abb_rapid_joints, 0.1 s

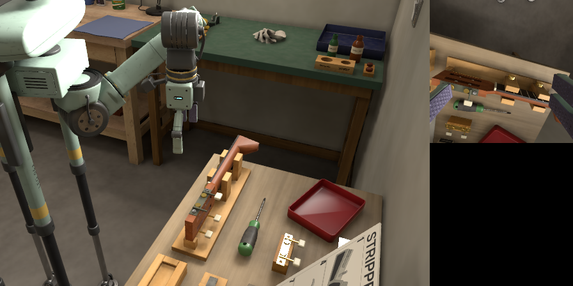R joints -39 118 58 113 50 105 95, 526 -170 209, 0 1 -100, 5 100 1, 120. Torso joints 617. Base. Camera 626 -892 689, -3 82 -57, 100 5 3
MoveAbsJ [-38.8,118.5,57.9,112.8,50.2,104.8,95.3], vmax, fine, tool0;
g_MoveTo 119.9;
Set_torso [617.3];
Set_base [0.0,0.0,0.0];

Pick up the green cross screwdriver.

MoveAbsJ [-29.1,118.1,62.2,108.5,53.5,103.8,92.1], vmax, fine, tool0;
Set_base [0.0,-0.1,0.0];
